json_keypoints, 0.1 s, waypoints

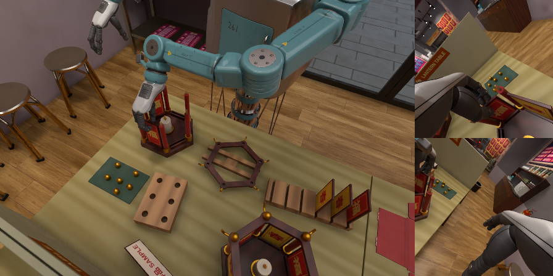R 400 -380 1035, 0 0 -100, 100 0 0, 96, tips 15 -12 123, 24 105 124, 6 106 125. L 516 -58 951, -2 4 -100, -96 -27 1, 14, tips 15 -32 125, 25 -61 126, 6 -62 126. Base. Camera 762 377 1500, -47 -38 -80, -66 75 3
{"right": {"points": [400.2, -380.1, 1155.0, 342.1, -380.0, 1035.0, 458.1, -380.0, 1035.0], "thumb": [15.1, -12.0, 123.1], "index": [24.0, 105.4, 124.3], "middle": [6.2, 106.3, 125.3]}, "left": {"points": [519.0, -62.9, 1070.9, 500.0, -62.6, 951.2, 532.9, -53.3, 950.8], "thumb": [15.0, -32.2, 125.3], "index": [24.5, -60.6, 125.8], "middle": [6.2, -62.3, 125.9]}, "base": [0.0, 0.0, 0.000]}

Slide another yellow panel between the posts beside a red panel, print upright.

{"right": {"points": [400.3, -379.7, 1155.2, 342.2, -379.7, 1035.2, 458.2, -379.7, 1035.1], "index": [23.2, 105.5, 124.3], "middle": [6.1, 106.3, 125.3]}, "left": {"points": [515.0, -51.8, 1119.2, 493.5, -52.2, 999.6, 531.3, -41.5, 999.2], "thumb": [15.2, -29.3, 124.9], "index": [23.5, -63.8, 125.8], "middle": [6.1, -64.7, 125.6]}, "base": [0.1, 0.1, -0.001]}
